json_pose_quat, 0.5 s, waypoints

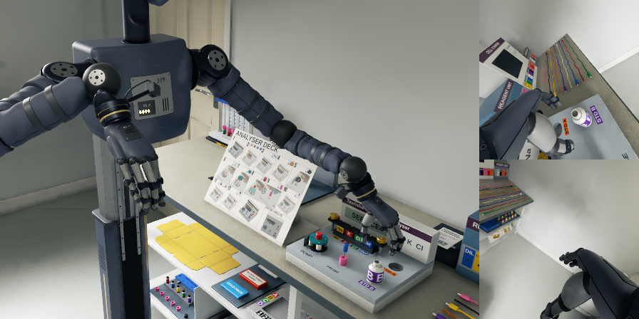R 488 -258 458, 0 0 -100, 100 0 0, 96, tips 15 -12 123, 21 106 124, 4 106 125, -13 107 122, -28 104 102. L 632 392 150, 1 4 -100, -99 -17 -1, 70, tips 15 -4 124, 24 -89 125, 6 -89 126, -10 -40 62, -22 -40 56. Base. Camera 1260 -699 894, -69 62 -39, 66 75 3
{"right": {"position": [0.488, -0.258, 0.458], "rotation": [0.001, -0.707, -0.707, 0.000], "gripper": 0.096, "thumb": [0.015, -0.012, 0.123], "index": [0.021, 0.106, 0.124], "middle": [0.004, 0.106, 0.125], "ring": [-0.013, 0.107, 0.122], "little": [-0.028, 0.104, 0.102]}, "left": {"position": [0.632, 0.392, 0.150], "rotation": [0.017, -0.765, 0.644, 0.010], "gripper": 0.070, "thumb": [0.015, -0.004, 0.124], "index": [0.024, -0.089, 0.125], "middle": [0.006, -0.089, 0.126], "ring": [-0.010, -0.040, 0.062], "little": [-0.022, -0.040, 0.056]}, "base": [0.000, 0.000, 0.000]}

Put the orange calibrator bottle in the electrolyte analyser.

{"right": {"position": [0.487, -0.257, 0.459], "rotation": [0.000, -0.707, -0.707, 0.000]}, "left": {"position": [0.495, 0.527, 0.191], "rotation": [0.011, -0.778, 0.628, 0.008], "gripper": 0.071, "thumb": [0.015, -0.003, 0.124], "middle": [0.006, -0.090, 0.126], "ring": [-0.010, -0.040, 0.066], "little": [-0.021, -0.039, 0.059]}}
